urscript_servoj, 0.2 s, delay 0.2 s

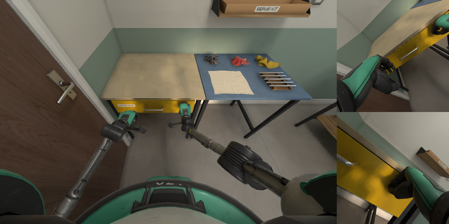R joints 33 4 -53 33 -104 -36 146, 625 -89 704, 71 4 -70, 70 4 71, 0, tips 15 42 124, 21 52 126, 5 48 124, -13 51 122, -28 53 110. L joints -13 21 -14 121 -6 -53 28, 429 186 813, 22 -1 -97, -97 0 -22, 40, tips 15 -20 124, 22 -74 125, 4 -74 126, -13 -75 122, -27 -76 109. Torso joints 307. Base. Head 0 50. Camera 103 0 1354, 59 0 -80, 0 -100 0
servoj([0.5763, 0.0651, -0.9163, 0.5685, -1.8233, -0.6353, 2.5514]) # right
rq_move(255) # right
set_thumb([0.015, 0.042, 0.124]) # right
set_index([0.021, 0.052, 0.126]) # right
set_middle([0.005, 0.048, 0.124]) # right
set_ring([-0.013, 0.051, 0.122]) # right
set_little([-0.028, 0.053, 0.110]) # right
servoj([-0.2277, 0.3621, -0.2383, 2.1150, -0.0964, -0.9274, 0.4879]) # left
rq_move(150) # left
set_thumb([0.015, -0.020, 0.124]) # left
set_index([0.022, -0.074, 0.125]) # left
set_middle([0.004, -0.074, 0.126]) # left
set_ring([-0.013, -0.075, 0.122]) # left
set_little([-0.027, -0.076, 0.109]) # left
set_torso([0.307])
set_base([0.000, 0.000, 0.0000])
set_head([0.0014, 0.8721])

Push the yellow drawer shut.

servoj([0.6006, 0.0479, -0.9304, 0.5202, -1.8338, -0.6369, 2.5839]) # right
set_thumb([0.016, 0.045, 0.123]) # right
set_index([0.021, 0.049, 0.124]) # right
servoj([-0.2267, 0.3621, -0.2383, 2.1140, -0.0958, -0.9275, 0.4877]) # left
set_thumb([0.015, -0.019, 0.124]) # left
set_little([-0.027, -0.077, 0.109]) # left
